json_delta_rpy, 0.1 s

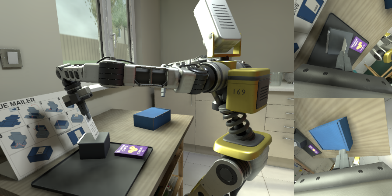R 522 -120 170, -28 41 -87, 10 -88 -46, 0. L 406 492 178, -22 -26 -94, -61 -72 34, 0. Base. Camera -329 790 403, 73 -65 -20, -67 -74 -3

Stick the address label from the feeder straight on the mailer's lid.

{"left": {"position": {"x": -0.1, "y": -0.5, "z": 3.1}}}
